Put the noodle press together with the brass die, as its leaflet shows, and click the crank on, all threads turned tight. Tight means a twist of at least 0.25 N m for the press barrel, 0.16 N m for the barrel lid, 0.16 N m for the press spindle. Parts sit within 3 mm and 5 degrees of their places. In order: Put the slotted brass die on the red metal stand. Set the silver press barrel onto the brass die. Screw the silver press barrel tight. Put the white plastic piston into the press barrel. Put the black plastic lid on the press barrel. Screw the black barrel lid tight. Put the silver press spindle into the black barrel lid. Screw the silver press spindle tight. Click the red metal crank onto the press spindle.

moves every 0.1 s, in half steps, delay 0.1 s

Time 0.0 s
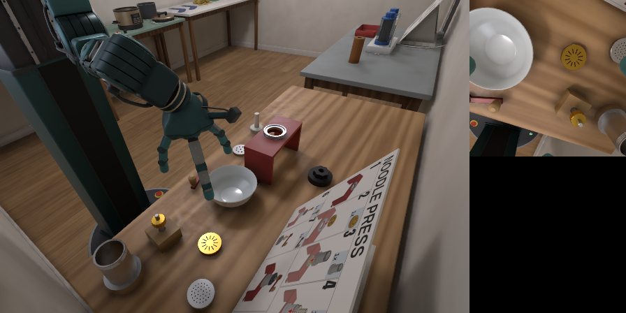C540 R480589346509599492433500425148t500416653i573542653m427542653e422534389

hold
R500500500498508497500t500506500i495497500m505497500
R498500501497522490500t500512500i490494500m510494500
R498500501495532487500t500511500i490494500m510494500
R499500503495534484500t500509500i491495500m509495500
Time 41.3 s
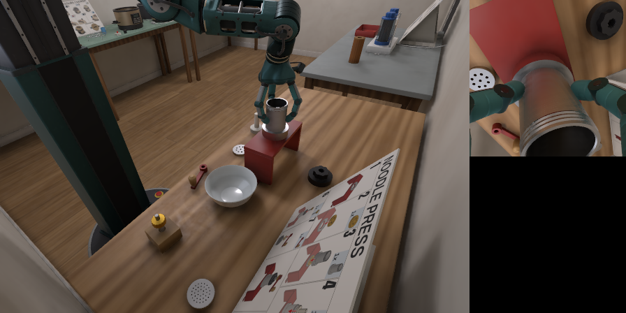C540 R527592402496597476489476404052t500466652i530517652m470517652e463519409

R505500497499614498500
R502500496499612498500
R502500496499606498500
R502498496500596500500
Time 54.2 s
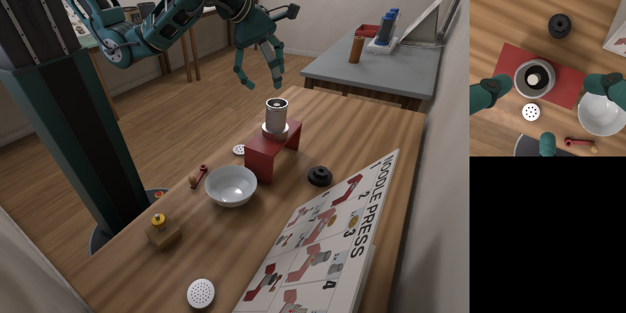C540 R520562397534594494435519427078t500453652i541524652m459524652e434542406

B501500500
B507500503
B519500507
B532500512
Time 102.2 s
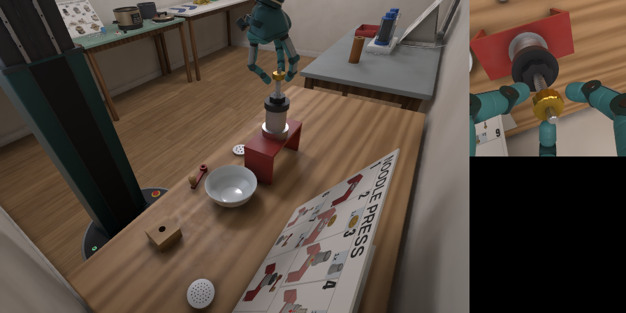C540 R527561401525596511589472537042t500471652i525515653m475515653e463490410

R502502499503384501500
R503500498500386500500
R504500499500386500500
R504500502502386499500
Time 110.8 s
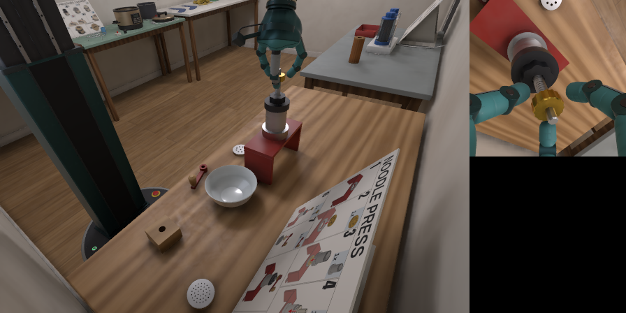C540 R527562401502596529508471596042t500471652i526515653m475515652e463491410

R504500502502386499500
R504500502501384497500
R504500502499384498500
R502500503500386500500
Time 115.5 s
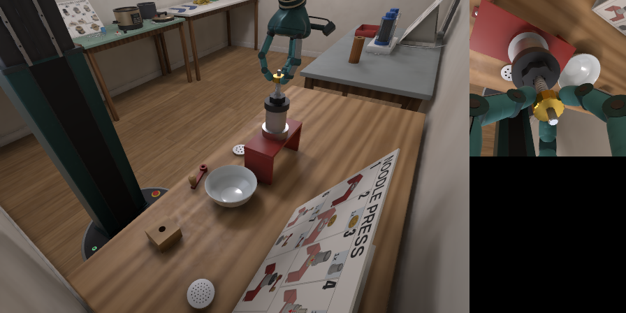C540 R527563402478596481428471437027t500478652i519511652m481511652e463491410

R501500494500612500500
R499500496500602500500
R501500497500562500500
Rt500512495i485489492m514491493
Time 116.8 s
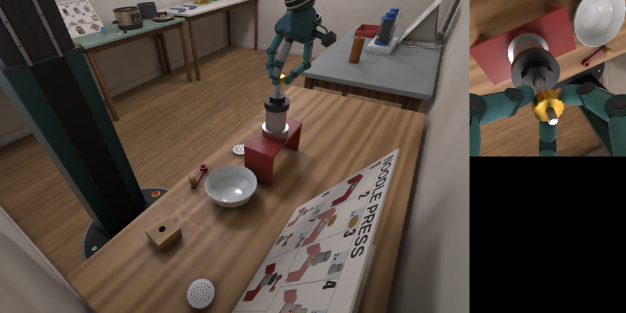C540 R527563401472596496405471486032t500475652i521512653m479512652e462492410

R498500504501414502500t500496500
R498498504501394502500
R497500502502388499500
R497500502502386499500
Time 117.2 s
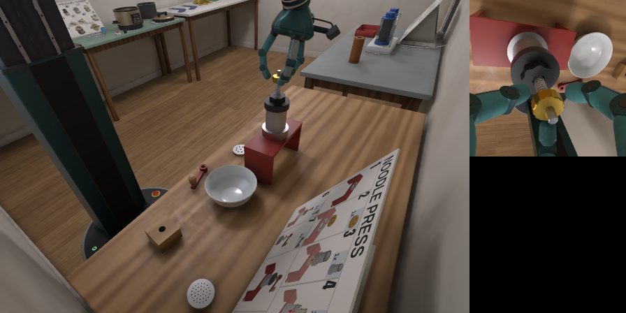C540 R527563402478596481428471437041t500471652i525515653m475514652e463491410

R496500501500384500500
R496498501500386500500
R494500499500386500500
R496500498500386500500
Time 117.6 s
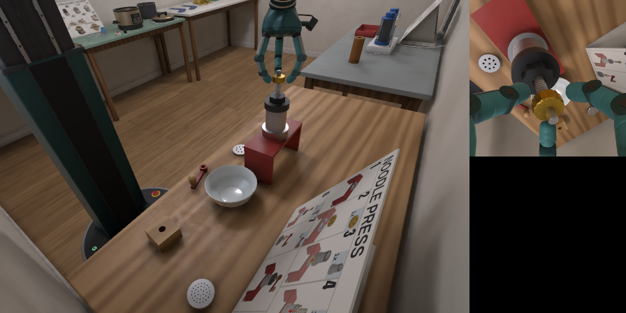C540 R527563402500596471501471404042t500471652i526515653m475515652e462492410

R498500497501386502500
R498498497501384502500
R498498497500384500500
R498500497500386500500
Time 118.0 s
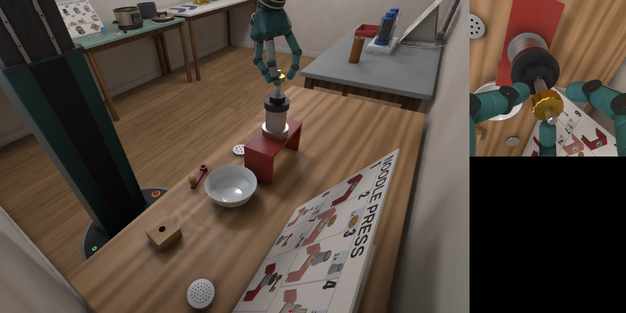C540 R527563401522596482574472439042t500471652i526515653m475515652e463491410

R498500497498386501500
R499500498500384500500
R502500499500384500500
R502500496500386500500
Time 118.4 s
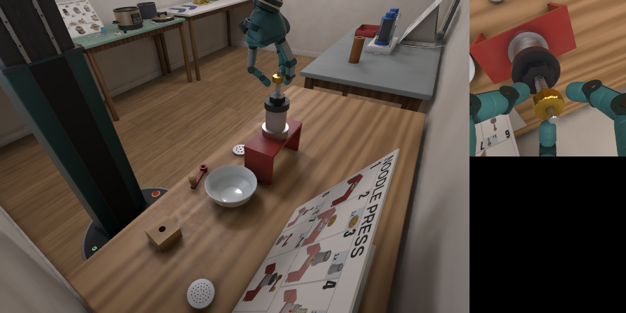C540 R527563401528596509592471528042t500471652i526515653m475515652e463491410

R503500498500386500500
R503500498500386500500
R503500501499386498500
R503500501499386498500
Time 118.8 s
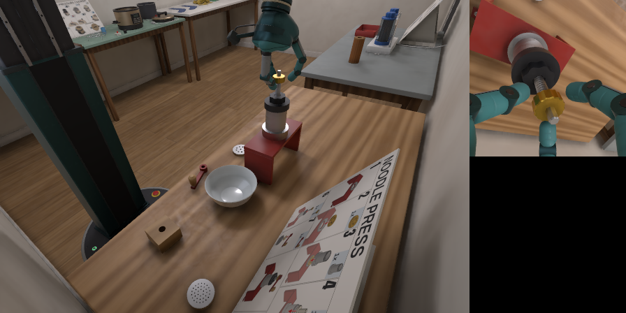C540 R527564401514596526547471583042t500471652i526515653m475515652e463491410

R503500501498386501500
R506498501500386500500
R504500502500384500500
R504500502499386498500
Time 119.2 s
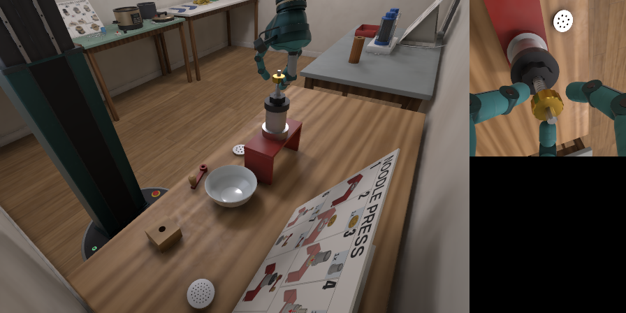C540 R527563401490596527467471590042t500471652i526515653m475515652e463491410

R502500503499386498500
R502502503500396500500
R501502502502438499500
hold
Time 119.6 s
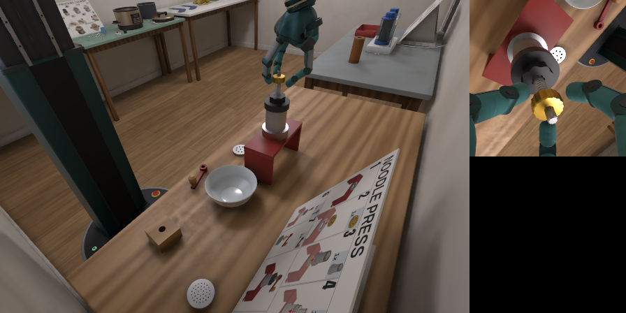C540 R527563402473596509409471530042t500471652i526515653m475515652e463491410

R498500497500498500500
hold
Rt500503500i496498500m503498500
R500500500t500504500i495497500m504498500
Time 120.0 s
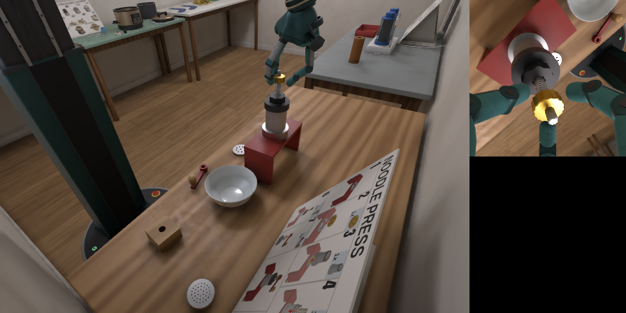C540 R527563401473596508408471527042t500471652i526515653m475515652e462492410

Rt500504500i495497500m504498500
Rt500504500i495497499m504497500
Rt500504500i495497499m504498500
Rt500504500i499500500m504497500
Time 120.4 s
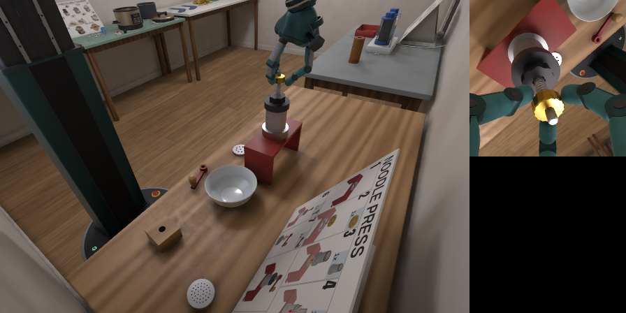C540 R527563401473596508408471527032t500476652i521512653m479512652e462492410

Rt500501499i498499499m502499499
Rt500506497i491495496m509495496
R500500500t500511495i485491492m514492492
Rm513492493
R500498500500510500500i486492493
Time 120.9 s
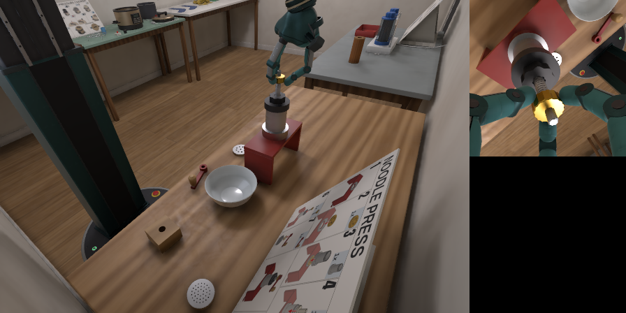C540 R527564401473596508408471527027t500478652i519511652m481511652e462492410

R499498498500552500500
R498498497500592500500m512493494
R496498498500610500500
R496498498500612500500t500511496i485491493m514492493
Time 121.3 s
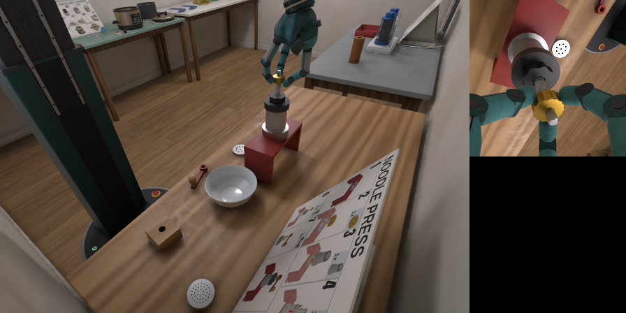C540 R527564401479596520431471566027t500478652i519511652m481511652e462492410

R496498498500612500500t500513495i483490491m516491492
R494498499498614501500t500514494i481489490m518490491
R496498501498612501500m518490490
R497498502500612500500
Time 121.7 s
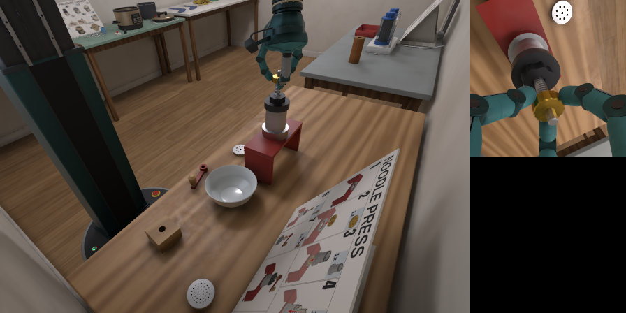C540 R527564401504596528514472595027t500478652i519511652m481511652e462492410

R495498503500614500500
R495498503500614500500
R498498504502612499500
R498498504502610499500
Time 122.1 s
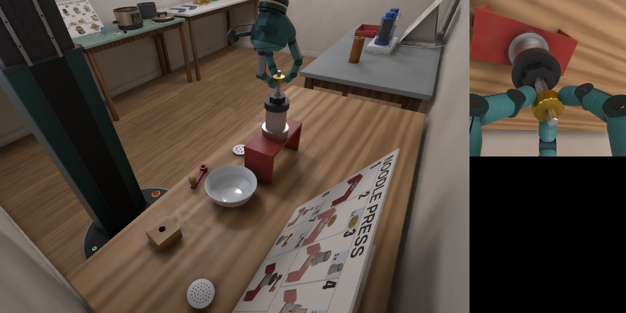C540 R527564401523596517575472560027t500478652i519511652m481511652e462492410

R498498504503612501500
R501498504501612502500
R501498504500612500500
R501498504500614500500
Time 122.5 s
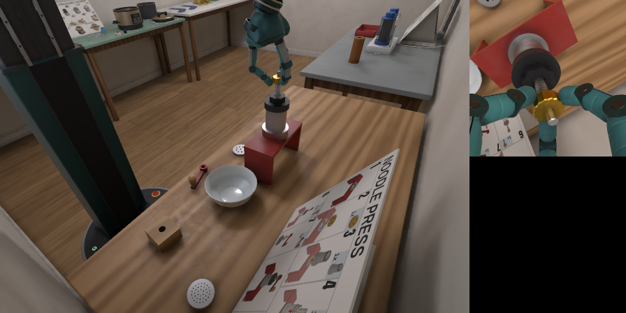C540 R527564401528596494594472483027t500478652i518511652m481511652e463490410

R502498503502612499500
R504498502500612500500
R504498502500612500500
R504500502499614498500
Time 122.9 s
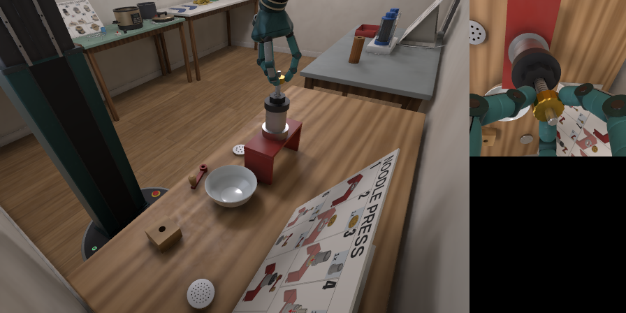C540 R527564402514596475550472418027t500478652i519511652m481511652e463490410

R504500499499614498500
R504498499502612499500
R503498498502612499500
R503500498500612500500
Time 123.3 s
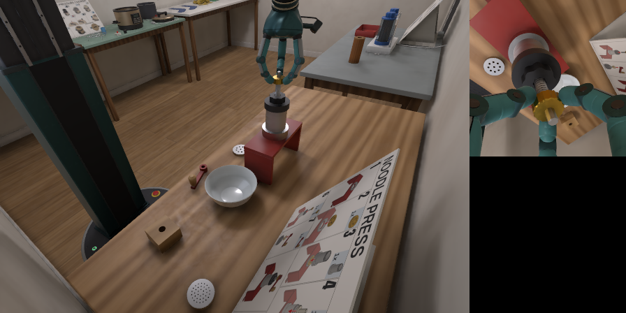C540 R527564402488596475461472412027t500478652i519511652m481511652e463490410

R503498498497612499500
R502498496497614499500
R502498496500614500500
R501498497500602500500
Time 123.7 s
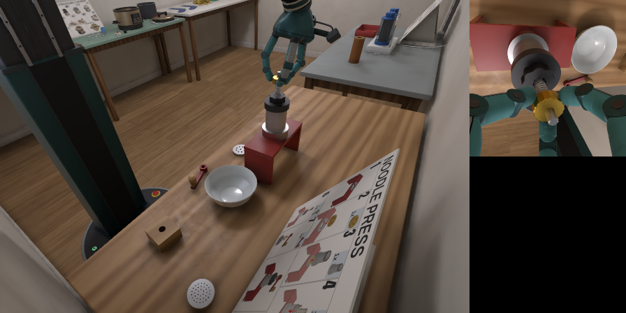C540 R527565401472596492408471472027t500478652i519511652m481511652e463490410

R501498497499560498500
R500498500499520498500t500512495i484490492m515492492
Rt500509496i487492493m512493494
hold
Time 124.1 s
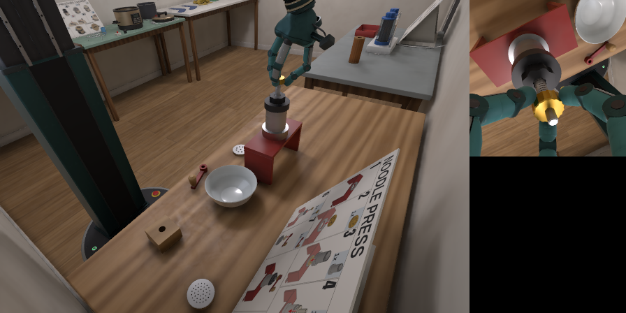C540 R527565401472596499404472498027t500478652i519511652m481511652e462492410

Ri487492493
Ri487492493
Ri487492493
R498496501
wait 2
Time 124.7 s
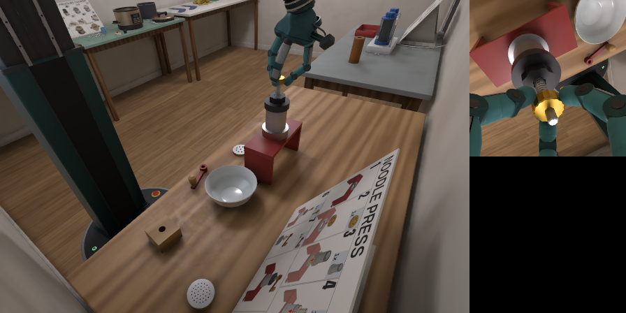C540 R527565401472596499404472497027t500478652i519511652m481511652e462492410

R498496501500498500500t500507497i491494495m509495496
R498496501500496500500t500502499i497498499m503499499
R498498501500492500500t500499500i501500500m499500500
R499498503501484502500t500499500m499501500
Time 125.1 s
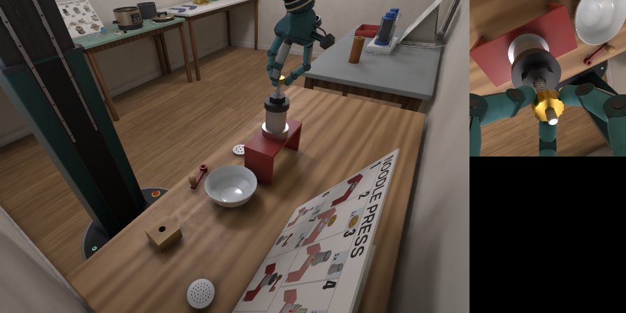C540 R527564401472596499404472495029t500477652i520511653m481511652e462493410

R499498503501464502500t500498500i501501500m498501500
R498498501500442500500t500498500i502501500m498501500
R497500502500418500500t500496500i504503499m496502500
R496502505500400500500m496502500
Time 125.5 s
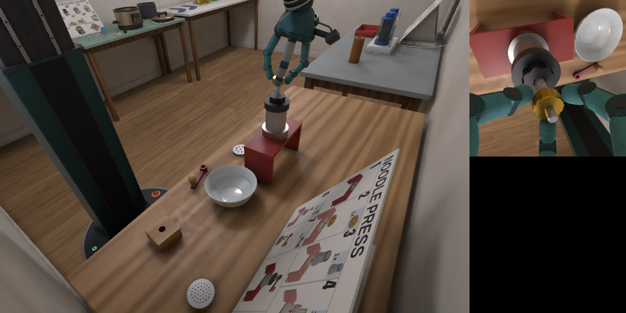C540 R527564402474596489411471464034t500474652i522513653m478512652e462491410

R497502502500390500500i503502500
R496500501500388500500t500499500
R496498501500388500500
R496500501500388500500
